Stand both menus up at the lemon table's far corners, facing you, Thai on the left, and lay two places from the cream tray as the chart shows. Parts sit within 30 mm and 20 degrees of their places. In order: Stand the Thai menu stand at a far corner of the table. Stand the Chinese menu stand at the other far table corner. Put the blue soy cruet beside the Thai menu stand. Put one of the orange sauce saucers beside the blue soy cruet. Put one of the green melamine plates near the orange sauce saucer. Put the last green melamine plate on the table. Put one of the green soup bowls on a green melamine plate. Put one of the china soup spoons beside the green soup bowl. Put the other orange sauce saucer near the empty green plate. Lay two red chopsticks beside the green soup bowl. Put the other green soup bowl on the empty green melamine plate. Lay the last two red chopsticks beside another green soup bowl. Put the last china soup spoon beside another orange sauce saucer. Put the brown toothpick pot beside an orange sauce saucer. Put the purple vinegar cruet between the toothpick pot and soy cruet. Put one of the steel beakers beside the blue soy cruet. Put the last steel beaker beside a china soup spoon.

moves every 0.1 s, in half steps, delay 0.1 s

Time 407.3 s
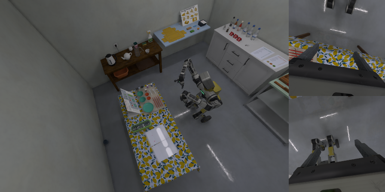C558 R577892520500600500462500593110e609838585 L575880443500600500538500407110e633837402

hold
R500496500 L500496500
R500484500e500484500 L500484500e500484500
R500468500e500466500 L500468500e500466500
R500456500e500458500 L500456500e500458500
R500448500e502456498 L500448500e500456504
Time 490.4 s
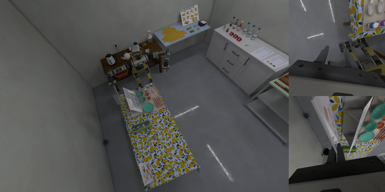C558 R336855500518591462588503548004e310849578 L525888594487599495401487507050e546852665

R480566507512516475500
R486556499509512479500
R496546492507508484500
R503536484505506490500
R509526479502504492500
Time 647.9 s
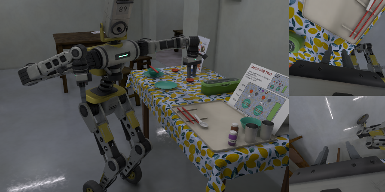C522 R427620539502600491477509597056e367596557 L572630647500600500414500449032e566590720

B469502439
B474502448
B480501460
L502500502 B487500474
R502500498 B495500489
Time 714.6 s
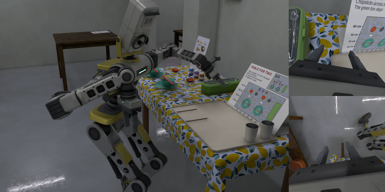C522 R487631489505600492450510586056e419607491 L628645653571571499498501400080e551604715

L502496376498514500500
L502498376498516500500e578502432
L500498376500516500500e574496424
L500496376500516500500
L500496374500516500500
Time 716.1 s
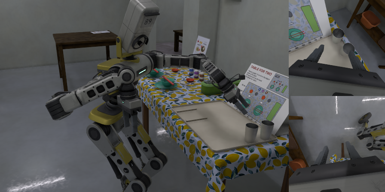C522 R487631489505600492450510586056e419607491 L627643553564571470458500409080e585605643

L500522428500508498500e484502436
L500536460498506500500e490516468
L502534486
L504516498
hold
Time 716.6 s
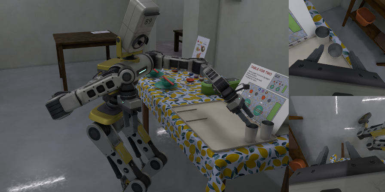C522 R487631489505600492450509586056e419607491 L627650539562571467453500412080e582608629

L500500500
hold
L502514500
L504536500
L508554500502500498500
L512556498
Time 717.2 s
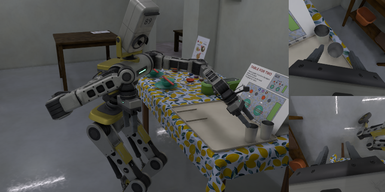C522 R487631489505600492450509586056e419607491 L628655539562571467453500412080e581611628

L514548494
L516536492
L512520494
L506508498
hold
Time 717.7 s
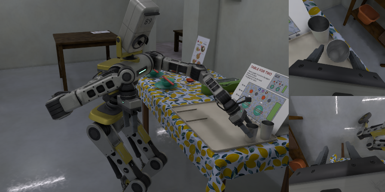C522 R487631489505600492450509586056e419607491 L631665537562571467453501412080e579616625

L500500500500498500500
hold
hold
L500500500500500500460
L500500500500500500460
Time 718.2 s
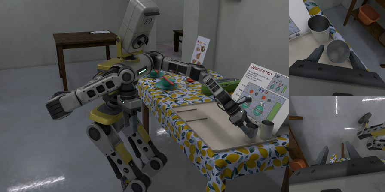C522 R487631489505600492450509586056e419607491 L631665537563571468453501412079e579616624

L500500500500500500460
L500500500500500500490
L502486500498500500490
L500460500498500500490
L500428500500500500490
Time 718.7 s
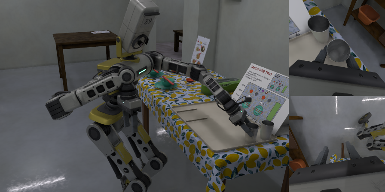C522 R487631489505600492450509586056e419607491 L631664537563571467453500412054e579615625

L500402502
L500394522500498500500
L498406556500494500500
L498432590500490502500
L498464612500488502500e518474602
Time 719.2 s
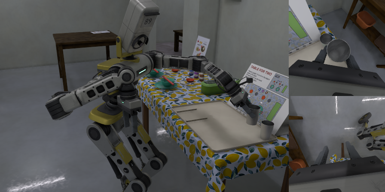C522 R487631489505600492450509586056e419607491 L631640543564570468455500411054e583604632

L498488624500486500500
L498500628500486500500
L498502628500486500500
L496504628502486502500
L496504628502486502500
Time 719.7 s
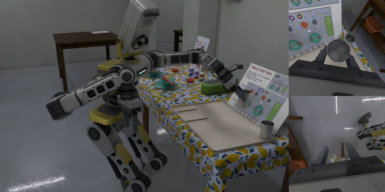C522 R487631489505600492450509586056e419607491 L631634576567570475466499406054e585601661

L498504630500484502500
L498504630500484500500e458502606
L496504628500486500500e450498598
L496504628500486502500e442500594
L496504628502486502500
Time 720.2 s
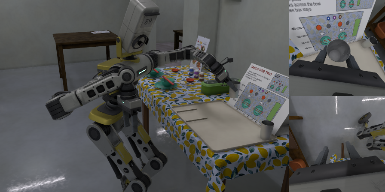C522 R487631489505600492450509586056e419607491 L630635612570570485479499402054e575602690

L496502628502486500500
L496502626500486500500
L496500626500486500500
L496500626500486500500
L494502626500486500500
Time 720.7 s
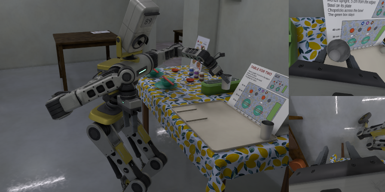C522 R487631489505600492450509586056e419607491 L629635647571571494492500400054e554603713

L490502626500486500500
L486500626500486500500e414506536
L480500624500486500500e414510530
L472500622502486500500e412510520
L466500622502486500500e416506514
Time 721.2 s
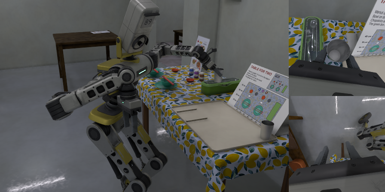C522 R487631489505600492450509586056e419607491 L626636682571571503505499400054e530604724

L462500622500484500500e420508508
L460500620500484500500
L460502618500486500500
L460502618500486502500
L458500620500486500500
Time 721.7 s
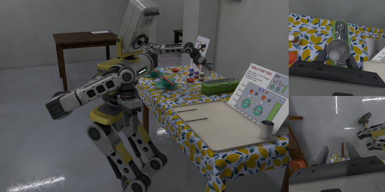C522 R487631489505600492450509586056e419607491 L614636719569571514520500402054e504605726

L458498620500486500500e456510494
L458500620500486500500e466514494
L460502620502484500500e478506496
L460500620502484500500e484506496
L458498618500486500500
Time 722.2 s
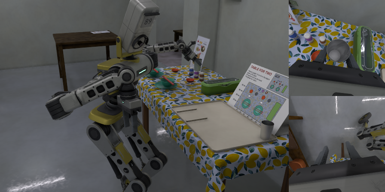C522 R487631489505600492450509586056e419607491 L603636753566571524534500406054e496608725

L458502618500486500500
L458502620502486500500
L460500620502486500500e524506504
L460504618500484500500e534508504
L462522612500486500500e548512506
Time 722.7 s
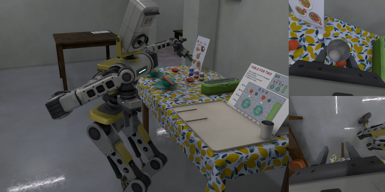C522 R487631489505600492450509586056e419607491 L592636783563571531544500410054e499608725

L464546602502488500500
L474572574502490500500
L488588536
L498588512
L500576502
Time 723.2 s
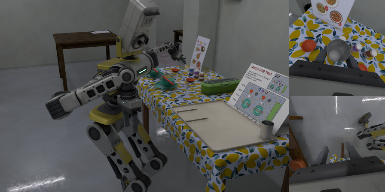C522 R487631489505600492450509586056e419607491 L584652806560571537553499415054e511614726

L502560498
L500544498
L500526498
L500510500
hold
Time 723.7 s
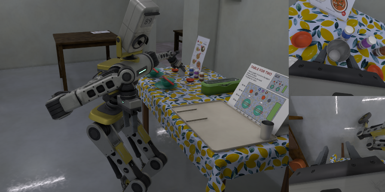C522 R487631489505600492450509586056e419607491 L584666806561570538553500415054e513621724

hold
L500502500500500500500
hold
hold
L500504500
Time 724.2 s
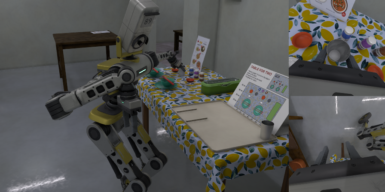C522 R487631489505600492450509586056e419607491 L584666806561570538553500415054e513621724

L500504500498500502526
hold
L502502500500500500500
hold
L498498498
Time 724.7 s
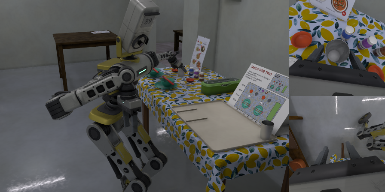C522 R487631489505600492450509586056e419607491 L584667807560570538553500415080e514621724

L490476492498500502500
L482446486
L488420476500502500500
L502406466500504500500
L520424438500508500500
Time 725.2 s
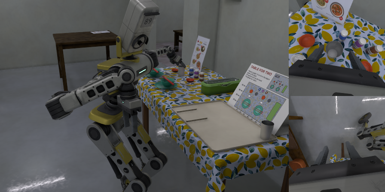C522 R487631489505600492450510586056e419607491 L582653802560571537552500415080e505616725

L536458404500514500500e450486492
L542484386498516498500
L544496382498518498500
L542502382500518500500
L542504380500518500500e490498498
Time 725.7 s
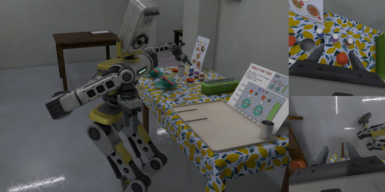C522 R487631489505600492450510586056e419607491 L593644771565571528539500408080e492609724

L542502380498518500500e498498500
L544502380498516500500e506496502
L544502380498516500500e514496504
L542500382498518500500e524494506
L540502382500518500500e530500506
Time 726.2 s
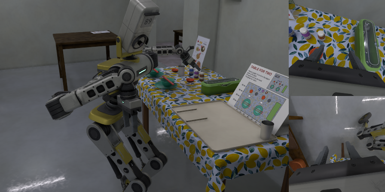C522 R487631489505600492450510586056e419607491 L603645741568571518526500403080e493608724

L542500382500518500500
L542500382498518500500
L540504382498516500500
L542500382500516500500
L542500382500518500500e574502502
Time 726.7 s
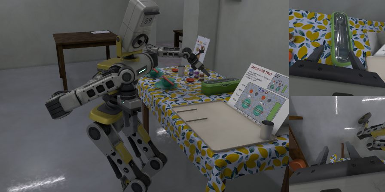C522 R487631489505600492450509586056e419606491 L614645708570571507510499401080e505607726

L540500382500518500500e578506498
L538500382500516500500
L534500380500516500500
L532500380498516500500
L530500378498516500500
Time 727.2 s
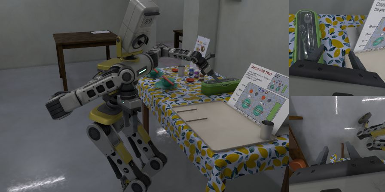C522 R487631489505600492450509586056e419607491 L625645675570571495494500400080e528606725

L528500378500518500500
L526500378500518500500
L524500380500516500500
L524500378500516500500
L524500378500516500500e580488428
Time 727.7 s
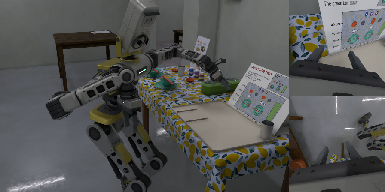C522 R487631489505600492450510586056e419607491 L633645637568571483477499403080e559603709

L524500378498516500500e574486426
L524498378498516498500
L524500378500518498500
L524500378500518500500
L524498378500516500500
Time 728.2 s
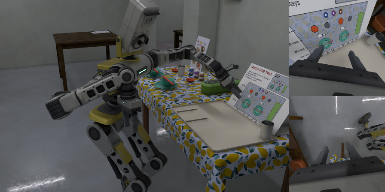C522 R487631489505600492450510586056e419607491 L639645607565571473463499407080e575601691

L522500380500516500500e538494404
L522500380498516500500
L524498380498516498500
L524500380500518500500
L524502384500516500500
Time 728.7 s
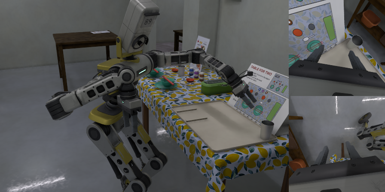C522 R487631489505600492450510586056e419607491 L645645573560571464449499414080e585601663

L520502396498514498500
L518504410498512498500
L516508432500510500500
L510516452500508500500
L506514476
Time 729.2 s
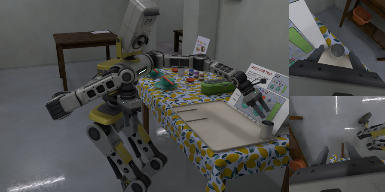C522 R487631489505600492450510586056e419607491 L650647548555571457439499421080e584604635

L504506494
L502500500
hold
hold
L502522500
L504548498500500498500
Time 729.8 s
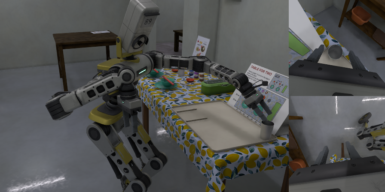C522 R487631489505600492450510586056e419607491 L650650546555571456439499421080e583606631

L506562496
L508562494
L510550492502500498500
L512534490
L508518492
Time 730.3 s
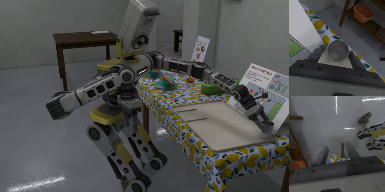C522 R487631489505600492450509586056e419607491 L653664544556571457438501421080e580614625

hold
hold
L500500500500500500460
L502500500500500500460
L500500500500500500460
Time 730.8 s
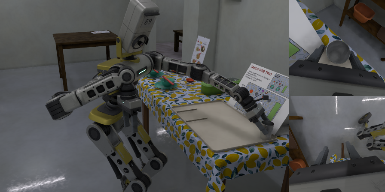C522 R487631489505600492450509586056e419607491 L653665543556571457439500421062e579615624

L500500500500500500490
L500498500500500500490
L500478498498500500490
L500452502498500502500
L492446528500502502500
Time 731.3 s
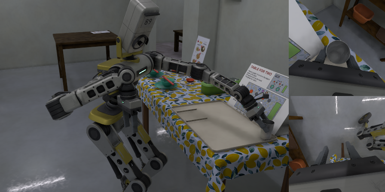C522 R487631489505600492450509586056e419607491 L653662543556570456439500421054e579614624

L484456562500504500500
L480466588500504500500e526466622
L474474606500506500500
L470480616500508502500
L470484620500508502500
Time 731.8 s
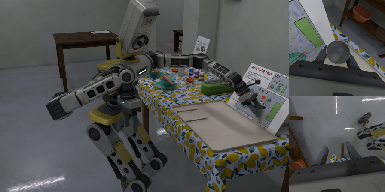C522 R487631489505600492450509586056e419607491 L647651568554570453435500424054e585605657

L468484620500506502500
L468486618500506502500
L470486618500506500500
L470484620502508500500e444488608
L470484620502508502500
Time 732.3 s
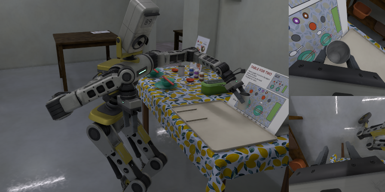C522 R487631489505600492450509586056e419607491 L640647597551570451431500428054e578604684

L470484618500506502500
L470484618500506500500
L470484620500508500500
L470484620500508500500
L470484620500506500500
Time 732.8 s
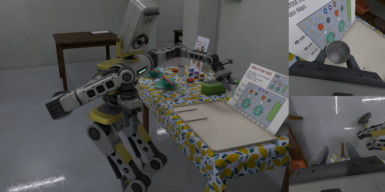C522 R487631489505600492450509586056e419607491 L631642630548571448426500432054e558603710

L470484620500506500500
L470484620500508500500
L470484620500508500500e422514528
L470482620500506500500e432518522
L470484620500506502500e440516516
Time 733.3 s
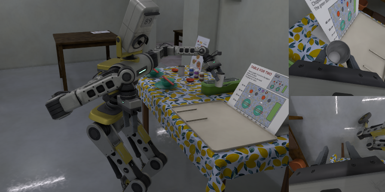C522 R487631489505600492450509586056e419607491 L623638663545570445422500437054e535605723

L472484620500506500500e452514510
L472484620500506500500
L470486620500506500500
L470484620500506500500
L470482620502506500500
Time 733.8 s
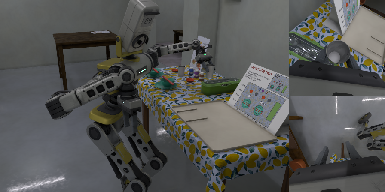C522 R487631489505600492450509586056e419606491 L615633696541570442419500442054e522608726

L470490620502506500500
L470506618500506502500e518500498
L474532604500506502500e524506496
L482570578500504500500
L490596550502502500500
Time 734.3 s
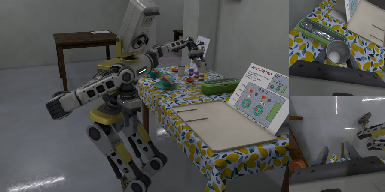C522 R487631489505600492450509586056e419607491 L607637727538570439416499446054e523609725

L496602522
L498592506
L498578502
L500562500
L500544500
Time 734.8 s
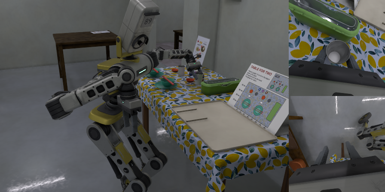C522 R487631489505600492450509586056e419607491 L606662731537570440415500447054e526612725

L500526500
L500512500
L500502500
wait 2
L500502500500500500522
hold
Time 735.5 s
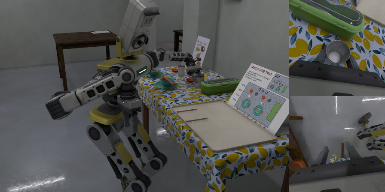C522 R487631489505600492450509586056e419607491 L606666731538570440415500447054e527614724

hold
hold
L496486506e496504500
L488456518
L482428514502502502500
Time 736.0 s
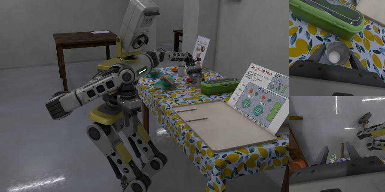C522 R487631489505600492450509586056e419607491 L606664732538570440415500447076e526613724

L480408490508508504500
L474406458516518508500
L462426428524526512500e458478506
L454444408532532512500e460486504
L450452402536536512500e472480504
